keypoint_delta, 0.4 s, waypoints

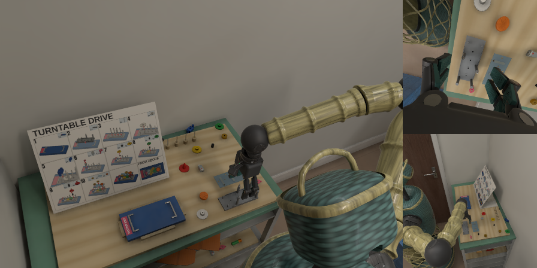R 219 947 695, -1 100 0, -40 0 92, 84. Camera 1059, 6 71 70, 100 -8 0

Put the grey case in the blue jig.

R502507500504500502498500499
